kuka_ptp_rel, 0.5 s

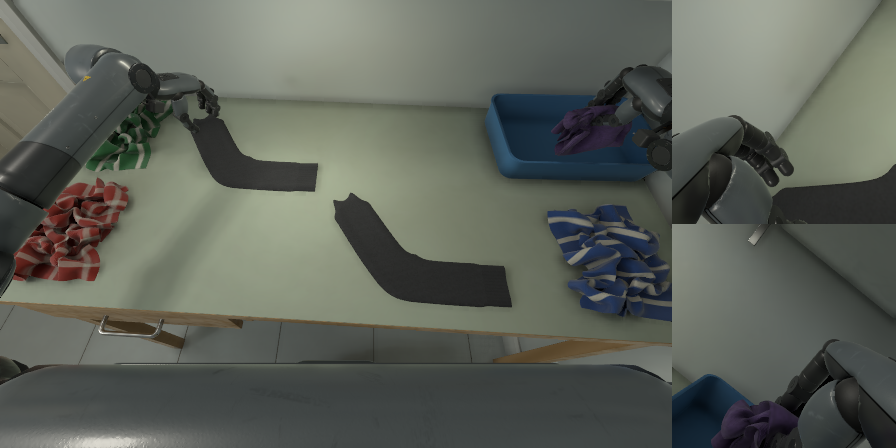R joints -12 71 7 108 54 -26 18, 595 -492 977, 49 3 -87, 87 4 49, 6, tips 13 25 123, 23 47 124, 6 49 126, -13 49 121. L joints 33 54 -27 87 69 -54 -10, 678 307 881, 8 -6 -100, -86 50 -10, 43, tips 17 -17 123, 26 -76 125, 6 -77 124, -15 -77 121. Torso joints 633. Base. Head 0 60. Camera 117 0 1371, 50 0 -87, 0 -100 0

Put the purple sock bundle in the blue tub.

R: PTP_REL {A1 11.62, A2 -5.27, A3 -5.40, A4 -13.14, A5 -10.42, A6 -6.11, A7 5.93}
R: GRIP(0.0)
L: GRIP(43.6)
